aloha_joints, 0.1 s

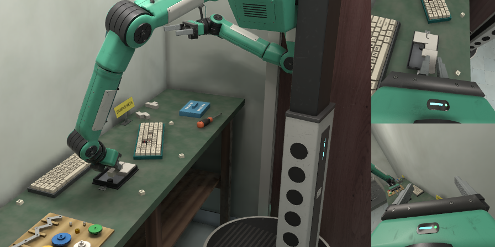R joints -5 4 -6 117 76 -55 120, 511 -44 378, 50 86 -2, 86 -50 -4, 110. L joints 46 73 -118 64 -2 55 -152, 319 568 74, 12 -69 -71, -98 -18 1, 18. Torso joints 902. Camera -617 1539 801, 51 -76 -40, -83 -55 -1
[0.804, 1.268, -2.058, 1.125, -0.027, 0.956, -2.660, 0.17, -0.085, 0.064, -0.113, 2.046, 1.324, -0.965, 2.092, 1.00, 0.902]

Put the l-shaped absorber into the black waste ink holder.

[0.790, 1.252, -2.051, 1.131, -0.018, 0.932, -2.665, 0.16, -0.085, 0.064, -0.113, 2.046, 1.324, -0.965, 2.092, 1.00, 0.902]
